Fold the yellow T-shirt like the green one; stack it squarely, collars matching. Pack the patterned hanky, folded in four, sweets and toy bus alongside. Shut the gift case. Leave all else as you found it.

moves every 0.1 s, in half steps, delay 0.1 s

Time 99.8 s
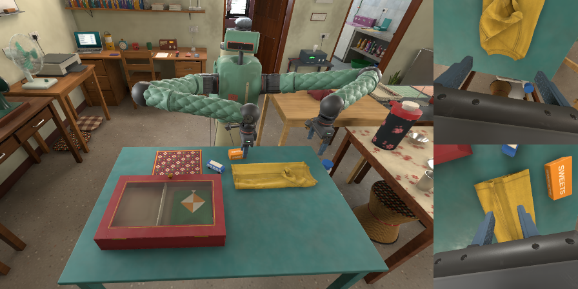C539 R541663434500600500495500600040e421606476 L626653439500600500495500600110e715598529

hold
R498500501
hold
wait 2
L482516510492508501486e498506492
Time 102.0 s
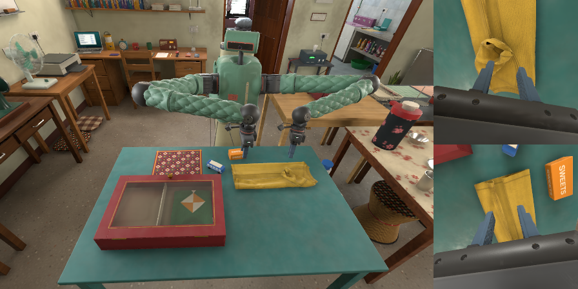C539 R541663434500600500495500600040e422607476 L605678448488593466529536589041e719609530

L506522500482524510497
L503520501482524510500
L503520501482524510497e523534530
L504520501482524510500e521530531
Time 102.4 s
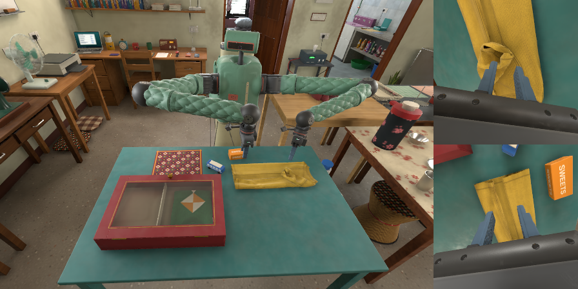C539 R541663434500600500495500600040e421607476 L607684448475587458541549577031e725618538

L504520501482524510496
L505520503482524510500
L505520503484522509500
L497518499490514508500
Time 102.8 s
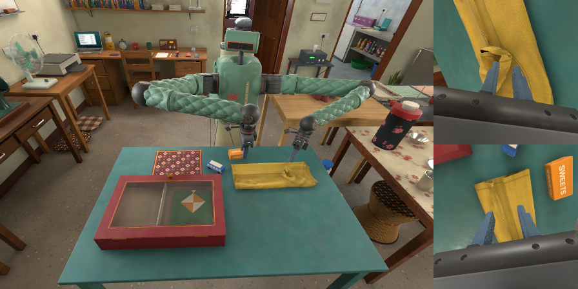C539 R541663434500600500495500600040e421607476 L608688448462580453549561563024e730624546

L489516493
L486516490
L486516490
L489516491
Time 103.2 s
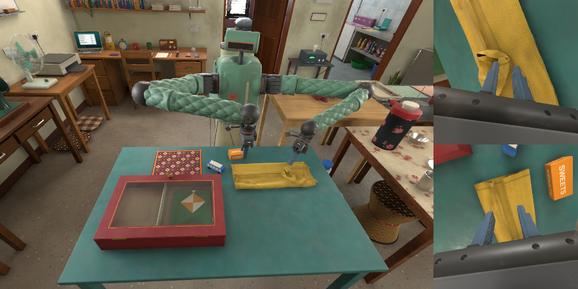C539 R541663434500600500495500600040e421607476 L607693446456576452551565557024e731627546

R499496503 L489514491
L489514491
L489512493
L492508496
